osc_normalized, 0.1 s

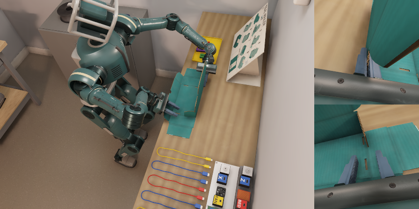R 445 -82 32, 85 4 -52, 5 -100 0, 37. L 544 133 38, 3 -85 -53, -100 -4 1, 2. Base. Camera 702 -816 1198, -26 52 -81, 94 33 -9

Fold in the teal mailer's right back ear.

[0.058, 0.003, 0.023, 0.001, -0.004, 0.000, 0.53, 0.000, 0.000, 0.000, 0.000, 0.000, 0.000, 1.00, 0.000, 0.000, 0.000]
